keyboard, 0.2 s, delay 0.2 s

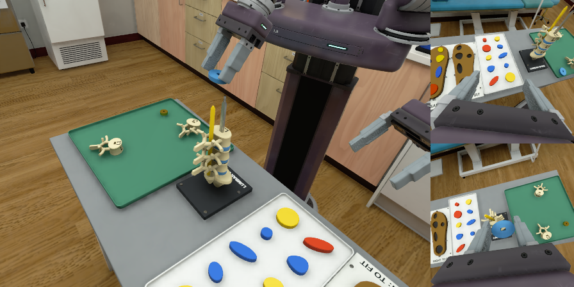R 19 228 512, -46 83 -32, -58 0 82, 49. L 313 316 360, -72 66 -24, -27 5 96, 94. Base. Camera 532, 4 63 77, 100 -6 0

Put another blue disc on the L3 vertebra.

R> d3 f4 s6 x3 L> s1
